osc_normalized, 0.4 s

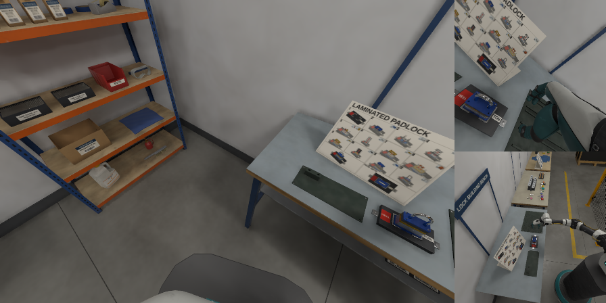R 442 -680 173, 3 0 -100, 92 -38 3, 52, tips 15 13 124, 23 80 125, 6 80 125, -10 41 66, -21 39 59. Base. Camera 68 14 691, 66 19 -73, 26 -96 0

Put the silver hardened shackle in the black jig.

done
